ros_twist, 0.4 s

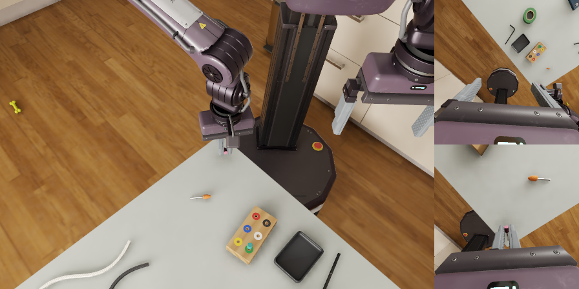R 377 -246 35, 2 1 -100, 23 -97 0, 9. L 512 -24 308, 0 0 -100, 0 -100 0, 110. Camera 840 -260 717, -57 -1 -82, -3 100 1

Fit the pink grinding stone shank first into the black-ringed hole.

right_twist: {linear: {x: 0.117, y: 0.063, z: 0.078}, angular: {x: 0.23, y: -0.99, z: 0.00}}
right_gripper: {position: 0.000}
left_twist: {linear: {x: -0.001, y: 0.000, z: 0.001}, angular: {x: 0.00, y: 0.00, z: 0.00}}
left_gripper: {position: 0.110}
